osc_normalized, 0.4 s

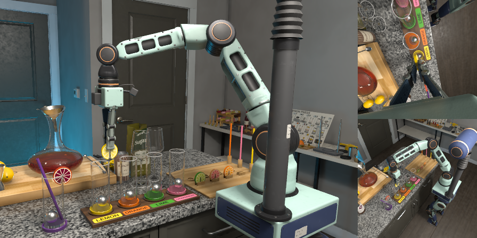R 388 372 1160, 0 0 -100, -100 1 0, 7. Base. Camera -521 728 1397, 81 -56 -16, -57 -82 2

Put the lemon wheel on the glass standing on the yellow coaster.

[-0.008, 0.019, -0.187, 0.010, 0.000, -0.001, 0.89, 0.000, 0.000, 0.000]
